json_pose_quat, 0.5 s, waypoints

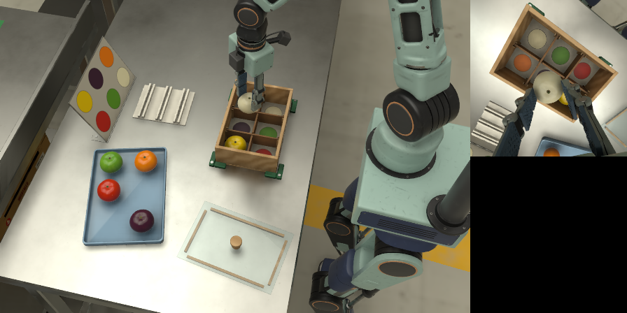R 399 -109 151, 0 1 -100, -79 61 0, 47. Base. Camera 200 723 1174, 15 -53 -84, -96 -27 0
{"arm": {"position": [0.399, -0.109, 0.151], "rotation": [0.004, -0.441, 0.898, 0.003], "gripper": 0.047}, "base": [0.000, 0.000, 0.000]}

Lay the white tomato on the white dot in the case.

{"arm": {"position": [0.351, -0.180, 0.120], "rotation": [0.003, -0.406, 0.914, 0.001], "gripper": 0.045}}
